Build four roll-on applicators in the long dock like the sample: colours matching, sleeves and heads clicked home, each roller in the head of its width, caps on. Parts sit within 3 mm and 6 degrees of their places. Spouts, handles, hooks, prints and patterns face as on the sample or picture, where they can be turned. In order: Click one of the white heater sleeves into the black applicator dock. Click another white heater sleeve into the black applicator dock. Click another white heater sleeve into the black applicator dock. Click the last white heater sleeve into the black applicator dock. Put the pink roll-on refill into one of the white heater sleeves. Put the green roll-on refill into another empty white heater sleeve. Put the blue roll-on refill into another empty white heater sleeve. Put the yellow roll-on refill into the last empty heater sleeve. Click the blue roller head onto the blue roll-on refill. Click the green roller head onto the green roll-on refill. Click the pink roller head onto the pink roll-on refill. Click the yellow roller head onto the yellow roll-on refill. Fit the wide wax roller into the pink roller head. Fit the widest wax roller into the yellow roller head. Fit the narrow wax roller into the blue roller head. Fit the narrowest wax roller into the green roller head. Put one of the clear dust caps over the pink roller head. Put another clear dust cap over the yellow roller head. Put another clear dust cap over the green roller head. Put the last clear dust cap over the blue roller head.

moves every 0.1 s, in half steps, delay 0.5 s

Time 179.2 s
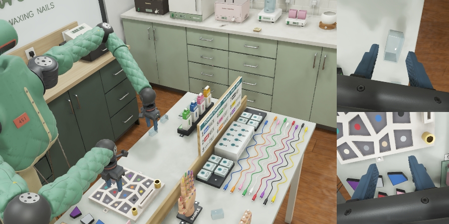C535 R418781513500600500586500449051e391681399 L451804646500600500425500567046e384690736

L497510499
L497502499
hold
hold
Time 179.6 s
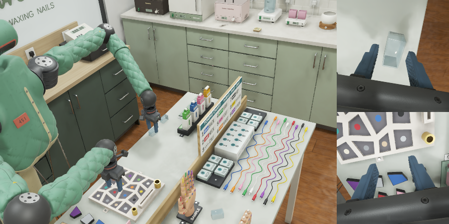C535 R419781513500600500586500449051e391681399 L451809647500600500425500567046e387691735

L497496499500500500477
hold
hold
hold
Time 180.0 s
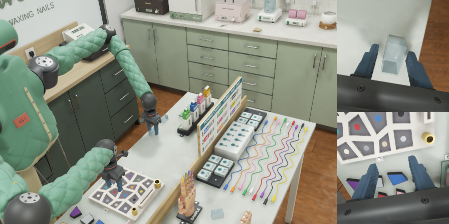C535 R418781513500600500586500449051e391681399 L451813647500600500425500567046e388692735

hold
hold
L497498499500500500495
hold
hold
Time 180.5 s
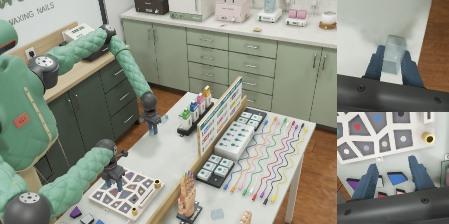C535 R419781513500600500586500449051e391681399 L451813647500600500425500567028e388692735

L506476504
L518454509
L538438520500498500500
L557430528500496500500
L571428538500494500500
L577432542500494500500
L579436543500494500500
L584434543501494497500
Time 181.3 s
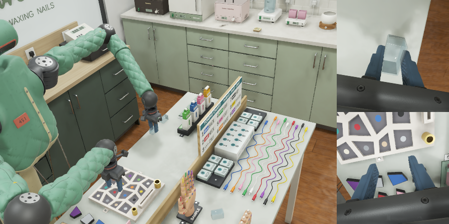C535 R419782513500600500586500449051e391681399 L453809648500600500425500567028e386691735

L581438542502494499500
L584438543502492499500
L585440544500492500500e541500483
L583444545500494500500e543498482
